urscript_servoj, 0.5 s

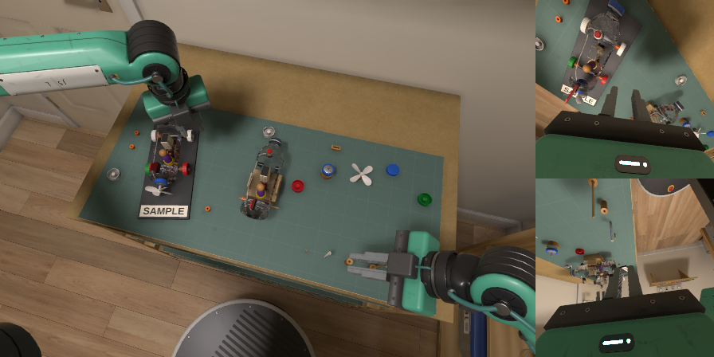R joints 81 44 -93 119 -71 51 -45, 433 -21 166, -23 65 -73, -94 -33 0, 12. L joints 96 75 -104 117 -92 82 -83, 483 404 151, 0 -1 -100, 83 -56 1, 26. Torso joints 700. Base. Camera 306 61 700, 29 24 -93, 58 -82 -3
servoj([1.4108, 0.7597, -1.6159, 2.0814, -1.2466, 0.8840, -0.7815]) # right
rq_move(228) # right
servoj([1.6832, 1.3147, -1.8096, 2.0377, -1.6042, 1.4327, -1.4413]) # left
rq_move(195) # left
set_torso([0.700])
set_base([0.000, 0.000, 0.0000])

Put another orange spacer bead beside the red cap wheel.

servoj([1.4103, 0.7592, -1.6163, 2.0803, -1.2469, 0.8841, -0.7824]) # right
servoj([1.6527, 1.5281, -1.7870, 1.9566, -1.6230, 1.4369, -2.0830]) # left
set_base([0.000, 0.000, -0.0001])
